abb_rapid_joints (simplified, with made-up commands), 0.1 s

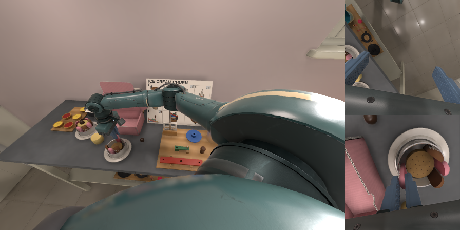R joints 71 17 -81 67 72 -86 10, 543 -83 90, 0 0 -100, -64 76 0, 10. L joints 117 63 -82 129 121 -106 71, 300 230 386, 0 0 -100, 0 100 0, 110. Torso joints 470. Base. Head -43 45. Camera 89 -56 581, 52 -49 -70, -69 -73 0
T_ROB_R: MoveAbsJ [70.6,16.7,-81.3,67.4,71.7,-85.8,9.9], v10, fine, tool0;
T_ROB_R: g_MoveTo 10.5;
T_ROB_L: MoveAbsJ [117.0,62.7,-81.9,128.6,120.5,-106.0,71.3], v10, fine, tool0;
T_ROB_L: g_MoveTo 110.0;
Set_torso [469.9];
Set_base [0.0,0.0,0.0];
Set_head [-43.3,44.7];

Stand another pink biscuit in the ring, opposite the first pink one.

T_ROB_R: MoveAbsJ [69.7,16.4,-81.6,66.6,71.0,-84.7,9.6], v80, fine, tool0;
T_ROB_R: g_MoveTo 8.4;
Set_base [0.2,0.1,0.0];
